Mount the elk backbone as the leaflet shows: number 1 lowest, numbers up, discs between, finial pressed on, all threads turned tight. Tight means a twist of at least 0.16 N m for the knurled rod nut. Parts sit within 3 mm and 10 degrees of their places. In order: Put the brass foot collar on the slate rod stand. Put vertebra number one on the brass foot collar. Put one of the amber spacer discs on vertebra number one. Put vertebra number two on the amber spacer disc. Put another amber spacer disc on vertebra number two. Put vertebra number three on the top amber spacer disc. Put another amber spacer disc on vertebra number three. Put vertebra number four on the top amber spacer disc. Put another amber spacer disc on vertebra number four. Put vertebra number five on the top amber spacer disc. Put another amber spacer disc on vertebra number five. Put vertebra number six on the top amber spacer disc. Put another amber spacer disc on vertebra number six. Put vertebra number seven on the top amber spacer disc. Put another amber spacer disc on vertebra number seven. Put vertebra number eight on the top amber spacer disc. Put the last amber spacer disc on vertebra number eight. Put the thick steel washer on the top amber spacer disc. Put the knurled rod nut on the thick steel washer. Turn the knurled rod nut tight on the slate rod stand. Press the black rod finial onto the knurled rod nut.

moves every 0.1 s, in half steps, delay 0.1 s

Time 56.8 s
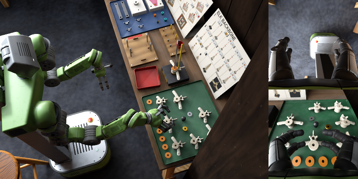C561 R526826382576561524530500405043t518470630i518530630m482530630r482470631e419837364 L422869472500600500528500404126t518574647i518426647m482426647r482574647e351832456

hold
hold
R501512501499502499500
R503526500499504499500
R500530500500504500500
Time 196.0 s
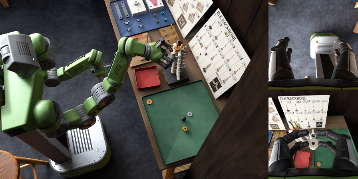C561 R528753434576561521527500404014t518482629i518512628m482521630r482479630e443778397 L422869472500600500528500404126t518574647i518426647m482426647r482574647e351832456

R540462577
R542484583
R541498582
R532510563
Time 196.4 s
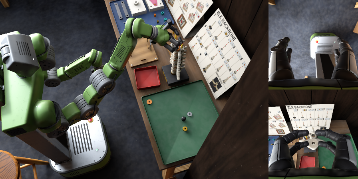C561 R536744449576561521527500404014t518482629i518512628m482521630r482479630e445760405 L422869472500600500528500404126t518574647i518426647m482426647r482574647e351832456

R522518539
R512526519
R504528507
R500518500
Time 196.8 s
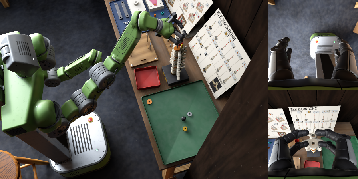C561 R542747459577561521527500404014t518482629i518512628m482521630r482479630e445756409 L422869472500600500528500404126t518574647i518426647m482426647r482574647e351832456

R499506499
hold
hold
hold
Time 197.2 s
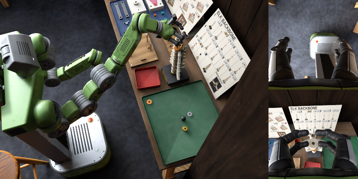C561 R542750460577560522527500404014t518482629i518512628m482521630r482479630e446760409 L422869472500600500528500404126t518574647i518426647m482426647r482574647e351832456

hold
R499500496
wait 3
R497504497
R496510498500498500500
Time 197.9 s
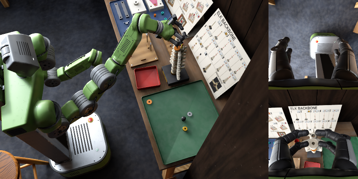C561 R542750460577560522527500404014t518482629i518512628m482521630r482479630e446760409 L422869472500600500528500404126t518574647i518426647m482426647r482574647e351832456

R496512498
R497510497
R497504497
hold
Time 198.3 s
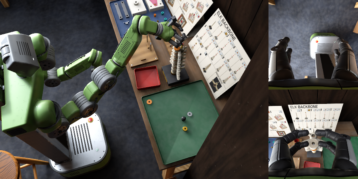C561 R542753460577560522528500404014t518482629i518512628m482521630r482479630e446763409 L422869472500600500528500404126t518574647i518426647m482426647r482574647e351832456

hold
hold
hold
R497516497
R497534497
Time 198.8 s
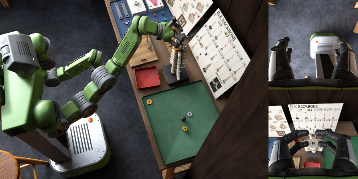C561 R541754459577560522528500404014t518482629i518512628m482521630r482479630e446765409 L422869472500600500528500404126t518574647i518426647m482426647r482574647e351832456

R500546497
R500548497e505554503
R499542499
R499530499
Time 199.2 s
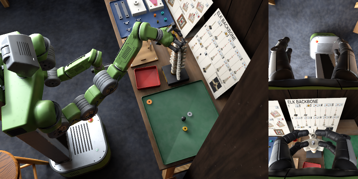C561 R542764460577560522528500404014t518482629i518512628m482521630r482479630e446776409 L422869472500600500528500404126t518574647i518426647m482426647r482574647e351832456

R497514497t500497501i500504501m500496498r500503498
Rt500493501i500511502m500503499r500497499
R499500499t500490502i500515502m500507500r500493500
Rt500492502i500513502m500507501r500492501
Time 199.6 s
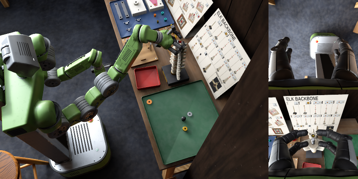C561 R542766459577560522528500404024t518478630i518518629m482522630r482478630e446778409 L422869472500600500528500404126t518574647i518426647m482426647r482574647e351832456

Rt500495501m500507501r500493501
Rm500505501r500494501
Rm500504500
hold
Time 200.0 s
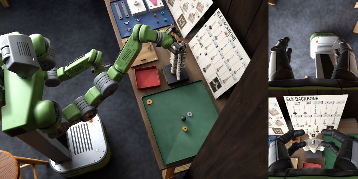C561 R541766460577560522528500404041t518471631i518528631m482529630r482471630e446777409 L422869472500600500528500404126t518574647i518426647m482426647r482574647e351832456

R497500497m500503501
R482498492m500502501
R461494487t500504500i500497500m500499501r500501501
R443494478i500496500m500495500r500505500
R438504470
